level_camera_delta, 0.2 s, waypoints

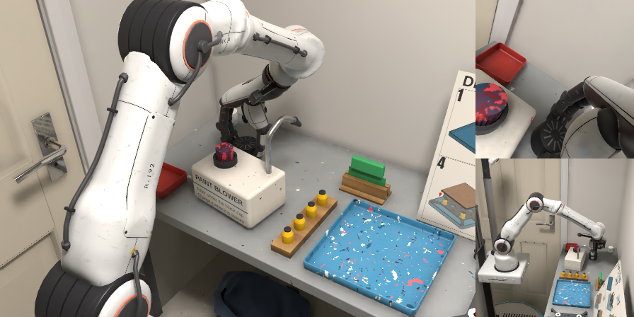R -26 702 1049, 0 100 -1, -74 1 67, 51, tips 22 29 176, 34 101 178, 9 101 178, -14 61 80, -31 60 72. Base. Camera 1603, -4 57 82, 100 6 0

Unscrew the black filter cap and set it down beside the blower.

R500517499501503499485t502530493i498485497m500485495r500500500l501499501 B500500500
